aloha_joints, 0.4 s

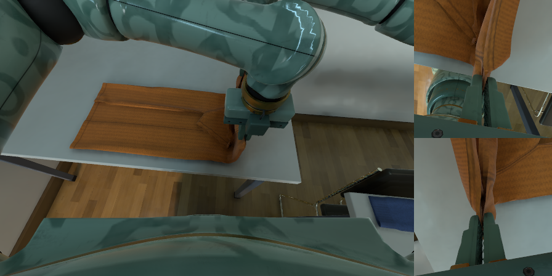R joints 106 25 -92 86 -122 110 30, 557 -110 145, 0 -1 -100, 9 100 -1, 4. L joints 110 -3 -93 104 129 -102 133, 349 -87 145, 0 1 -100, -10 -100 -1, 5. Torso joints 238. Base. Head 0 63. Camera 173 0 472, 45 0 -89, 0 -100 0
[1.928, -0.058, -1.630, 1.813, 2.250, -1.782, 2.318, 0.04, 1.849, 0.431, -1.605, 1.493, -2.132, 1.917, 0.531, 0.04, 0.238, 0.000, 0.000, 0.000, -0.001, 1.098]

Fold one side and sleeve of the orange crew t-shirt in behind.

[1.995, 0.062, -1.577, 1.910, 2.356, -1.835, 2.324, 0.00, 1.917, 0.316, -1.594, 1.393, -2.102, 1.979, 0.516, 0.00, 0.238, 0.000, 0.000, 0.000, 0.000, 1.098]
